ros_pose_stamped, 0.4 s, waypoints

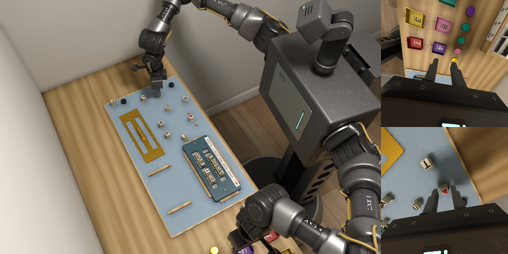R 470 -422 865, 0 0 -100, -22 -98 0, 31. L 420 330 998, 0 0 -100, 99 13 0, 31. Base. Camera 655 539 2061, -18 -51 -84, -94 34 -1
right_pose: {position: {x: 0.4697, y: -0.4222, z: 0.8651}, orientation: {x: 0.994, y: -0.110, z: 0.001, w: 0.000}}
right_gripper: {position: 0.0308}
left_pose: {position: {x: 0.4197, y: 0.3299, z: 0.9980}, orientation: {x: -0.658, y: -0.753, z: 0.000, w: 0.000}}
left_gripper: {position: 0.0308}
base: {forward: 0.0000, left: 0.0000, turn_left: 0.000}

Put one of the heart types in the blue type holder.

right_pose: {position: {x: 0.4698, y: -0.4222, z: 0.8562}, orientation: {x: 0.994, y: -0.110, z: 0.001, w: 0.001}}
left_pose: {position: {x: 0.4197, y: 0.3303, z: 0.9978}, orientation: {x: -0.658, y: -0.753, z: 0.000, w: 0.000}}
